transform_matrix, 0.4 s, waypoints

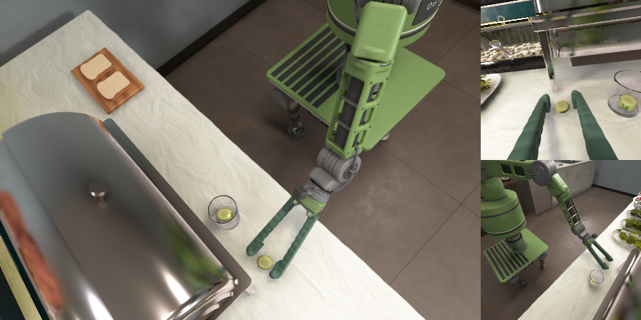R 359 -845 37, 5 -86 -51, -100 -6 0, 60. Camera 507 -902 927, -41 21 -89, 66 74 -14
matrix: 0.034 -0.998 0.051 0.359 -0.510 -0.061 -0.858 -0.845 0.860 0.003 -0.511 0.037; gripper: 0.060

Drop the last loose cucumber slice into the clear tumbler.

matrix: 0.026 -0.999 0.038 0.359 -0.511 -0.046 -0.859 -0.847 0.859 0.003 -0.511 0.024
